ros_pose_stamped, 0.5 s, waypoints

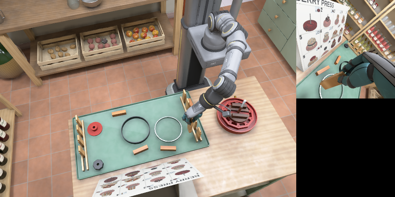R 561 -328 238, 1 0 -100, 1 -100 0, 3, tips 13 34 104, 18 50 106, 3 50 106. Base. Camera 939 -564 1128, -51 8 -85, 24 97 -5
pose: {position: {x: 0.5608, y: -0.3281, z: 0.2377}, orientation: {x: -1.000, y: -0.004, z: -0.003, w: 0.000}}
gripper: {position: 0.0035}
thumb: {thumb_x: 0.0129, thumb_y: 0.0342, thumb_z: 0.1044}
index: {index_x: 0.0176, index_y: 0.0504, index_z: 0.1056}
middle: {middle_x: 0.0034, middle_y: 0.0501, middle_z: 0.1056}
base: {forward: 0.0000, left: 0.0000, turn_left: 0.000}

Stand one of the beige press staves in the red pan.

pose: {position: {x: 0.5604, y: -0.3291, z: 0.2377}, orientation: {x: -1.000, y: 0.001, z: 0.003, w: 0.000}}
gripper: {position: 0.0000}
thumb: {thumb_x: 0.0126, thumb_y: 0.0451, thumb_z: 0.1005}
index: {index_x: 0.0174, index_y: 0.0452, index_z: 0.1041}
middle: {middle_x: 0.0036, middle_y: 0.0464, middle_z: 0.1036}
base: {forward: 0.0000, left: 0.0686, turn_left: 0.000}
